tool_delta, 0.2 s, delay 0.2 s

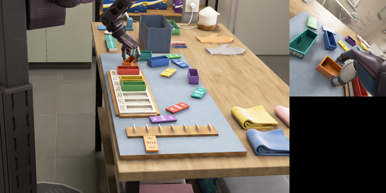R -25 715 1990, -1 100 0, 96 1 -30, 35, tips 13 15 104, 20 62 105, 5 62 105, -8 34 52, -17 33 47. Base. Camera 773, 2 41 91, 100 -5 0

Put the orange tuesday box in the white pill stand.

R499501486500500498485t500515497i499491499m500492498r500500497l500500497 B500500500
